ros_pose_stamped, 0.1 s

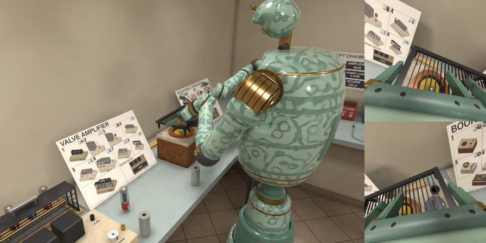R 521 -184 232, 81 4 -58, -5 -99 -14, 109. L 511 -9 232, 82 4 -56, 14 -98 13, 108. Base. Camera -174 968 735, 50 -77 -40, -84 -55 0
right_pose: {position: {x: 0.5211, y: -0.1838, z: 0.2324}, orientation: {x: -0.887, y: 0.054, z: -0.455, w: 0.051}}
right_gripper: {position: 0.1094}
left_pose: {position: {x: 0.5112, y: -0.0087, z: 0.2317}, orientation: {x: 0.880, y: 0.091, z: 0.466, w: 0.026}}
left_gripper: {position: 0.1081}
base: {forward: 0.0000, left: 0.0000, turn_left: 0.000}

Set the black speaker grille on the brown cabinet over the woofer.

right_pose: {position: {x: 0.5227, y: -0.1910, z: 0.2124}, orientation: {x: -0.887, y: 0.052, z: -0.456, w: 0.059}}
right_gripper: {position: 0.1078}
left_pose: {position: {x: 0.5135, y: -0.0278, z: 0.2118}, orientation: {x: 0.880, y: 0.091, z: 0.464, w: 0.038}}
left_gripper: {position: 0.1065}
base: {forward: 0.0000, left: 0.0001, turn_left: 0.000}
